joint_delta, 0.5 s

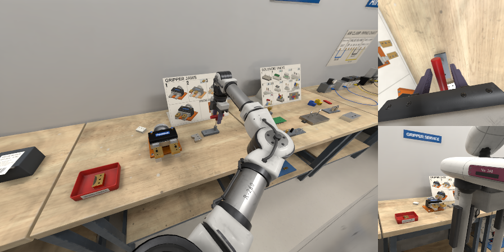R joints 72 100 -82 64 -85 101 -93, 730 -405 976, 0 -1 -100, -100 8 0, 45. Torso joints 579. Base. Camera 250 -33 1383, 73 -31 -61, -39 -92 0

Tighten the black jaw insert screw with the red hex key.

R500500500500500500500456 B500500500
